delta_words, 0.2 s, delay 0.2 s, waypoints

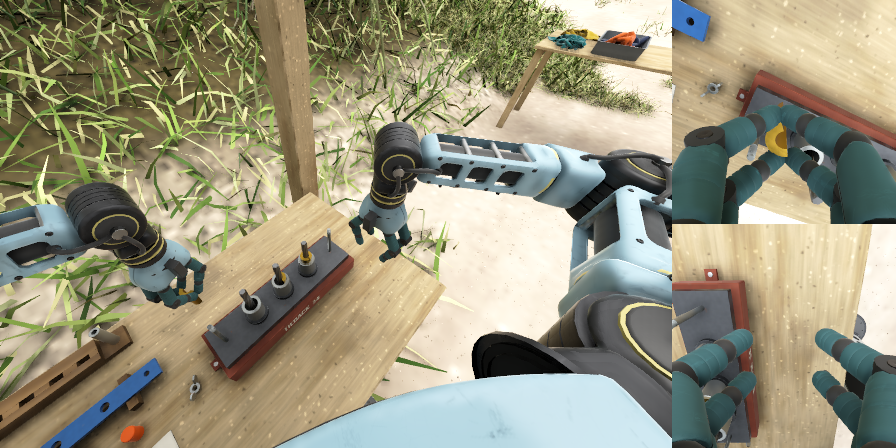R 87 426 301, 0 100 0, 72 0 -69, 44, tips 19 -30 131, 19 31 131, -19 31 131, -19 -30 131. L -295 455 207, -1 100 0, 31 1 95, 0, tips 19 3 130, 19 -8 131, -19 -6 130, -19 8 130. Base. Camera 676, 0 77 64, 100 0 0

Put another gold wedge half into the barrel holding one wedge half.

R right 0 close 1t500500500i500500500m500501500r500500500 L right 119 up 29 away 50 cw 19 tipright 1t500498499i500506498m500505498r500495498 B500500500
